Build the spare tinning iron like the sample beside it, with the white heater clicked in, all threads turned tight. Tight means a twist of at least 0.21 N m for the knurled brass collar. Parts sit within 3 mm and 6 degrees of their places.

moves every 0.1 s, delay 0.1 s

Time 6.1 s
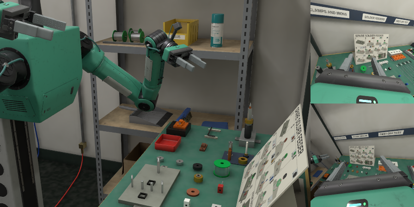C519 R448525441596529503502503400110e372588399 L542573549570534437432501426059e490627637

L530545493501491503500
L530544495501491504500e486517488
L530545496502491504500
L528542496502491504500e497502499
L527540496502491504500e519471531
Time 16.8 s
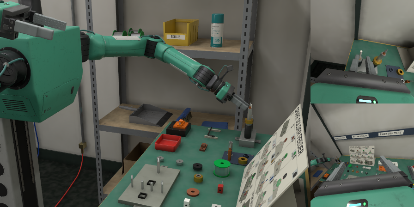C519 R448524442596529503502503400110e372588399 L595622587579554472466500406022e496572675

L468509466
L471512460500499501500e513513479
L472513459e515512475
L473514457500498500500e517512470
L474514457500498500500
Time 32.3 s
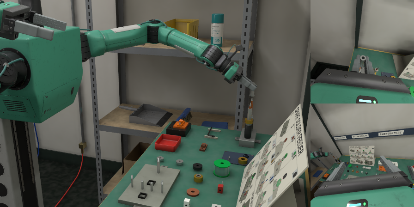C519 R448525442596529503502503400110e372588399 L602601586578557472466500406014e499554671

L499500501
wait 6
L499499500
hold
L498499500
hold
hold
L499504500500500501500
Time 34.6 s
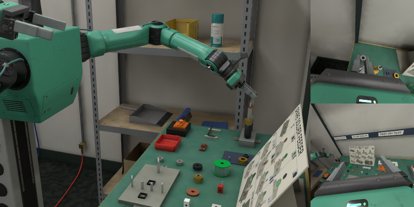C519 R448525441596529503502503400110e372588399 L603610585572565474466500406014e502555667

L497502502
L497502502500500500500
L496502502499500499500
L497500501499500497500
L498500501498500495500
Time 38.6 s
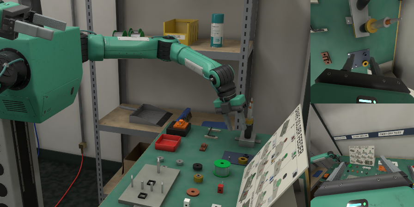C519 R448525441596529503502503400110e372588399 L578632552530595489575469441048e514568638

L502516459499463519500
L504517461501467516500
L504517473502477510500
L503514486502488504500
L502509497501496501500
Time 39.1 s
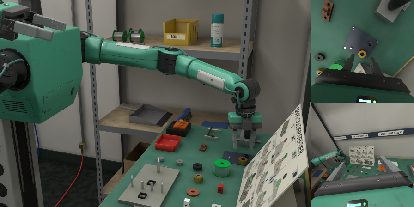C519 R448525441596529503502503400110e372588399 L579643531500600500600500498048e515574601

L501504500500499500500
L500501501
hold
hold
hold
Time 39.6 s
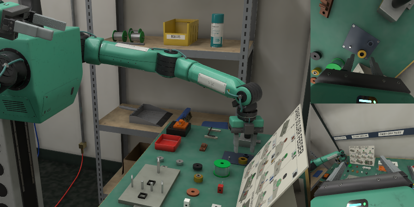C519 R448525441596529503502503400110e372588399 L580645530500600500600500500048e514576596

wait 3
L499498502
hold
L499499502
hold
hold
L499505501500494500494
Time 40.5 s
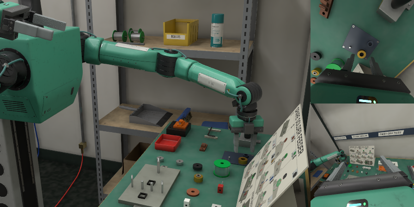C519 R448525441596529503502503400110e372588399 L580645531500600500600500500048e514576596

L499511501500489500500
L498515500499488500500
L499515500499490499500
L499515501500494499500
L499513501
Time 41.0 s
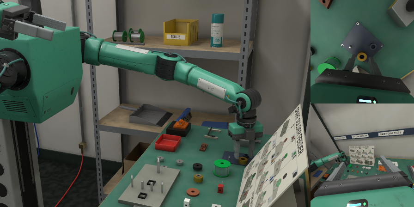C519 R448525441596529503502503400110e372588399 L580651530500600500599500517042e514579595

L499507501
hold
hold
L498499502500500500460
L498499501500500500460
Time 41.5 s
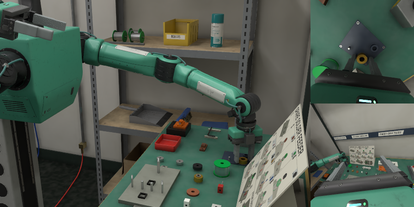C519 R448525441596529503502503400110e372588399 L580654530500600500598500518042e513581594

L499499501500500500464
L499499501
hold
hold
L498486502
L496472505499502500500
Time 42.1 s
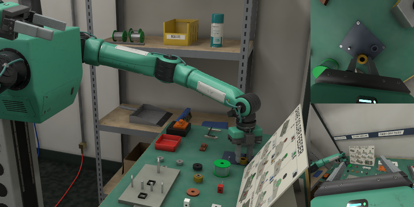C519 R448525441596529503502503400110e372588399 L579654530500600500598500518031e513581594

L492461515499507500500
L488459527500513501500
L487460536500517501500
L489463541500519501500
R499499501 L493466544500521501500
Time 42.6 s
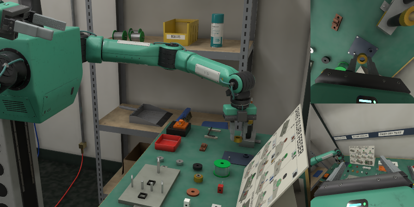C519 R448525442596529503503503400110e372588399 L575635542501600500600499498031e516572612

L498468545501523501500e498480538
L504469545501524501500e496481533
L509469546500524501500
L514471545500523501500
L521471543500522500500
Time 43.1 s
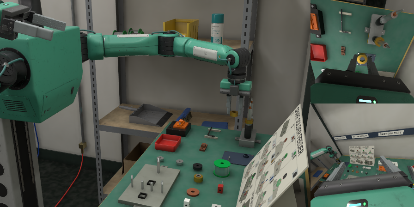C519 R448525441596529503502503400110e373588399 L576620562500600500592500461031e515563633

L526473541501522500500
L531476537501520500500
L535481532500517500500
L536487525500514500500
L527496517501509499500
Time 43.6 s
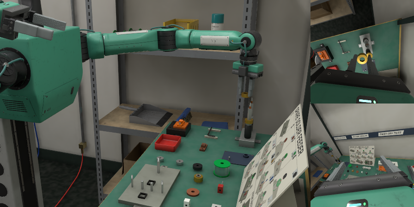C519 R448525441596529503502503400110e373588399 L591608582499600499572500430031e515557635

L514504508
L505506503
L501503502
L500501501
hold
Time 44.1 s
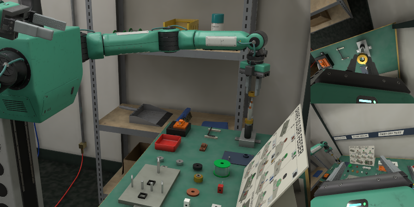C519 R448525441596529503502503400110e373588399 L600608587500600500566500425031e516557628

hold
hold
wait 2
L498506499498500499500
L497514499496500498500
L497518500494500496500
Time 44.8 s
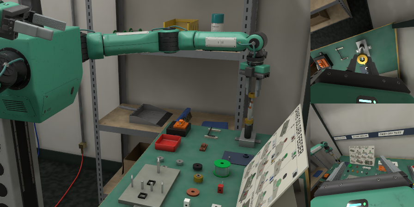C519 R448525441596529503502503400110e373588399 L600609586501600499566499425031e516558629

L498517501493500495500
L498514502493500495500
L498509501494501495500
L498506501
L499504500498498499500
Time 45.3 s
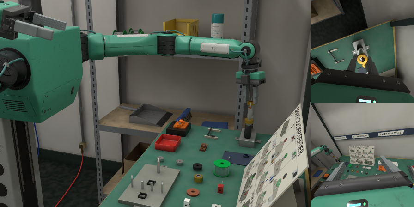C519 R448525442596529503502503400110e373588399 L599618586508599489565486425031e514563640

L500502500498488501500
L500503499498478503500
L501503499499470504500
L501503499500467505500
L500500499501463506500
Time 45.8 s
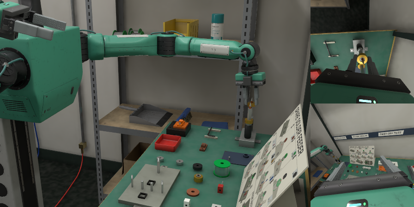C519 R448525441596529503502503400110e373588399 L599619586509599488583486446031e514564640

L498499500502459507500
L498499501503456506500
L498500501504457505500
L498500501503472503500
L498499501501489501500
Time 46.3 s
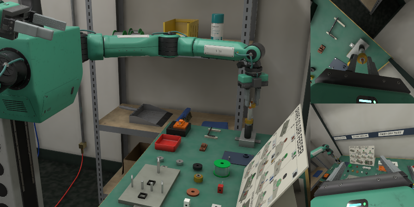C519 R448525441596529503502503400110e373588399 L599620586502600499597498522031e516563631

hold
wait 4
L499499500
hold
hold
L498505500500492500500
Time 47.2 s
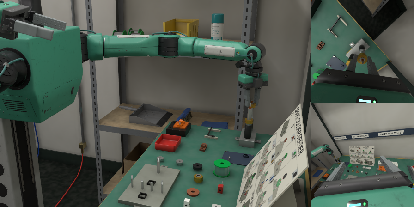C519 R448525441596529503502503400110e373588399 L599620586502600500597499526031e516563630

L499510500500484500500
L499515500500480500500
L499516500499480499500
L498515500499481499500
L498512501500481500500
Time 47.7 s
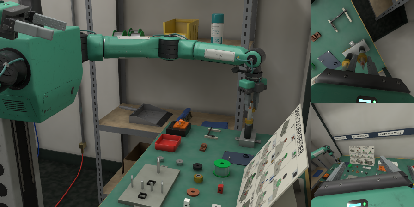C519 R448525441596529503502503400110e373588399 L599626586502600500587499550031e516566629

L499508500500483500500
L499506500500485500500
L498503500499491500500
L498501499
hold
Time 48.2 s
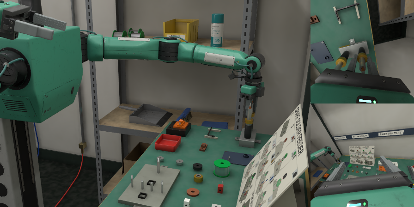C519 R448524442596529503502502400110e373588399 L600630586502600501570499572031e516568629

hold
L498501499500523501500
L498501499501546501500
L498501499501557501500
L498501499501557501500
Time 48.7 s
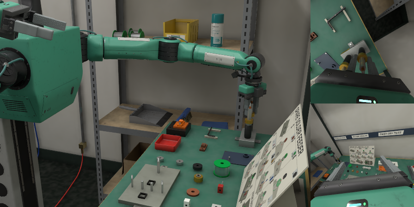C519 R448525442596529503502503400110e373588399 L600630586502600501593498538031e516568629

L498501500501557501500
L498501500501559501500
L499501500501559501500
L499501499502558502500
L499501499502558501500
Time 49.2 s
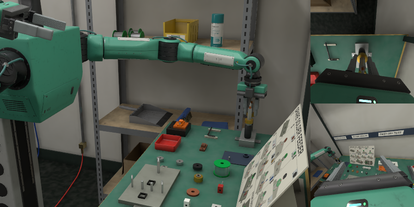C519 R448525442596529503502503400110e373588399 L599630586502600500580498440031e516568629

L499501499501558501500
L499501499501558501500
L499501499502558501500
L500500499502559501500
L500500499502559501500
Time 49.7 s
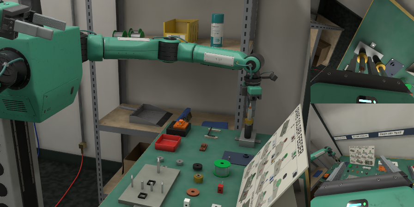C519 R448524442596529503502502400110e373588399 L599630587502600500489500401031e516568629

L500500499502558501500
L500500498502558500500
L499500498501558500500
L499500498501558500500
L499500498501559500500
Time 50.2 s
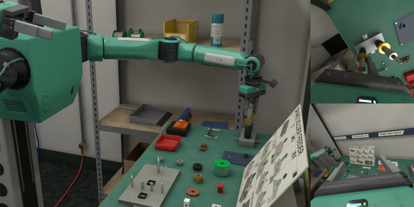C519 R448525442596529503502502400110e373588399 L599630587501600500409501458031e516568628

L499500498501558500500
L499500497501559501500
L499500498501558501500
L498500498501558501500
L498500498501559502500
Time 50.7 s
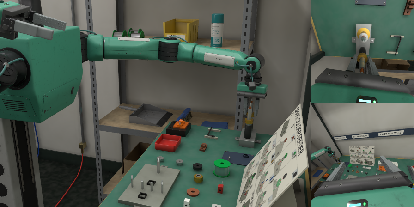C519 R448524442596529503502502400110e373588399 L600631587502600501417501556031e516568629

L498500498501558502500
L498500498501558502500
L498500498501558501500
L498500498502551501510
L498500498501513501507
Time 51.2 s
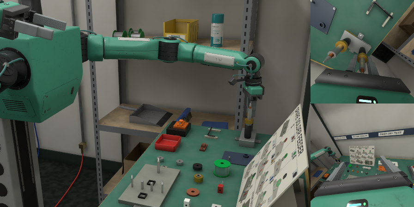C519 R448524442596529503502502400110e373588399 L600631587502600500496501600031e516568629

L498500499500470500500
L498499501499448499500
L498499501499443499500
L499499501499442499500
L499499501498443499500
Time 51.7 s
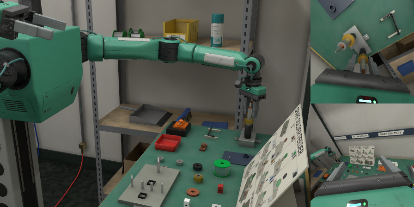C519 R448525441596529503502503400110e372588399 L599631586502600501447500585038e516568629

L499499501498443499500e501498496
L499499502498443499500
L499499501499443499500
L499499501499443499500
L499499501499443499500
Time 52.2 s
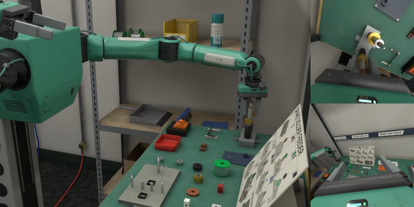C519 R448525441596529503502503400110e372588399 L599631586501600501400501497038e516568628

L499499501498443499500
L499499501498443498500
L499499501499443498500
L499499501499443499500
L499499501498443499500
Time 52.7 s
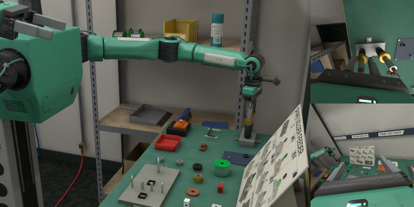C519 R448525441596529503502503400110e372588399 L600631586502600501452501412038e516568629

L498500501498443499500
L498500501499443499500
L499499501499443499500
L499499501498442499500
L499499501498443499500
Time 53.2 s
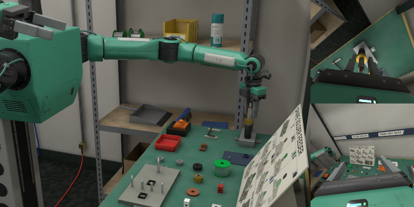C519 R448525441596529503502503400110e372588399 L600631586501600501551500414038e516568628

L499499501499443499500
L499499501499443499500
L498499501499443499500
L498499501498444499500
L499499501498443499500
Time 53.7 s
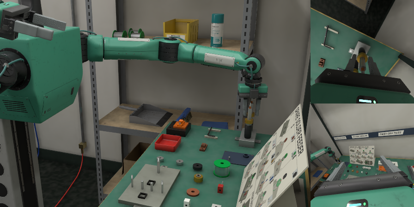C519 R448525441596529503502503400110e372588399 L599631586501600501600499490038e516568628

L499499501499443499500
L499499501499447499500
L499499501499466499500
hold
hold
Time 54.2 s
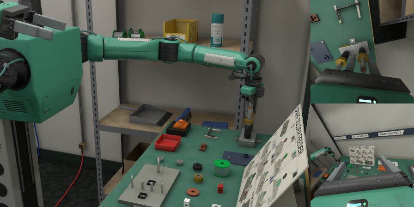C519 R448525441596529503502503400110e372588399 L599631586502600501568498574038e516569629

hold
L499499501500523501493
L499499501501546501500
L498499500501557501493
L498499500502558501500
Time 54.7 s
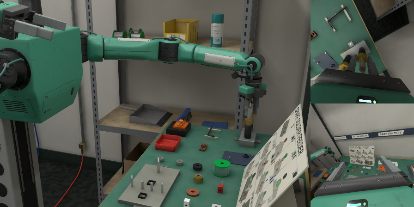C519 R448525441596529503502503400110e372588399 L600631586501600500592499540032e516569628

L499499500502558501493
L499499500501558501500
L499499500501557501500
L499499500501558501500
L500499500501557501500
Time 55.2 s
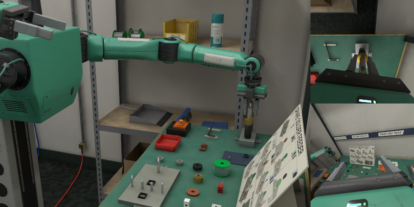C519 R448525442596529503502503400110e372588399 L599631586501600501586499449031e516569629

L500499500501558501500
L500499500501557501500
L500499500501557500500
L500499499502558500500
L500499499502558500500
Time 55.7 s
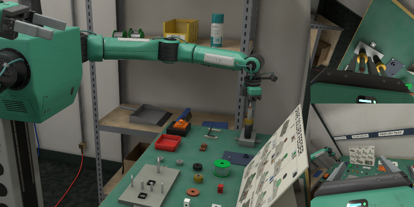C519 R448525442596529503502503400110e372588399 L599631587501600500489500401031e516569629

L500499499501558501500
L500499498501558501500
L500499498501557500500
L500499498501558500500
L500499498501558500500
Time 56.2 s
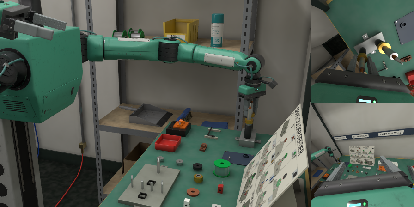C519 R448525442596529503502502400110e372588399 L599631587501600501409501459031e516569629

L500499497501557501500
L499499497500558501500
L499499497500558501500
L499499498501558501500
L498499498501557501500
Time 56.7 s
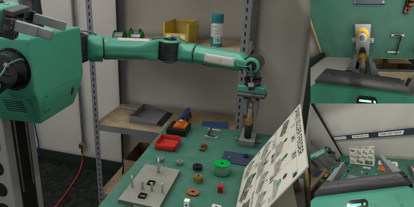C519 R448525442596529503502502400110e372588399 L600631587502600501419501559031e516569629

L498499498501557502500
L498499498501558502500
L498499498502558502500
L498498498502550501510
L498498498501512500507
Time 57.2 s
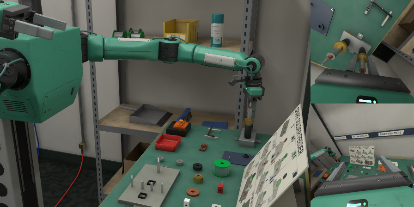C519 R448525442596529503502502400110e372588399 L600631586501600500509500600031e516569629

L498498499499469499500
L499499501499447499500e501497494
L499500502498443499500
L499499501498443499500
L498500502498443499500
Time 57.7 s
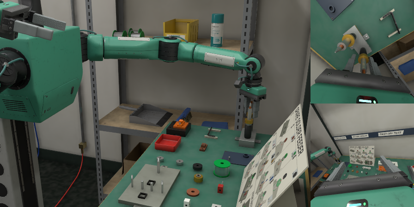C519 R448525441596529503502503400110e373588399 L599631586502600500449501586040e516567628

L499499501499443499500
L499499502499443499500
L499499501498444499500
L499499501498444499500
L499499501498443499500
